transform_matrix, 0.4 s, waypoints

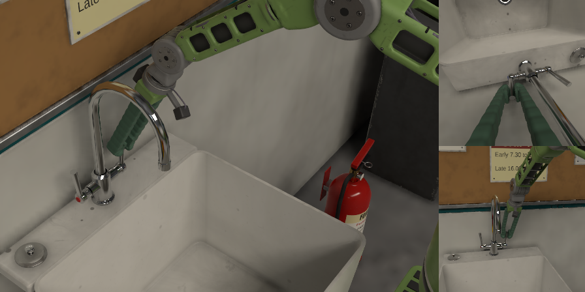R 227 -847 978, 11 -43 -90, 99 0 12, 12. Camera 1077 23 2008, -62 -44 -65, -60 80 3
matrix: 0.051 0.993 0.108 0.227 0.905 0.000 -0.426 -0.847 -0.423 0.119 -0.898 0.978; gripper: 0.012

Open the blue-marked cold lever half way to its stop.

matrix: 0.051 0.993 0.108 0.226 0.906 -0.001 -0.424 -0.823 -0.421 0.119 -0.899 0.973; gripper: 0.008
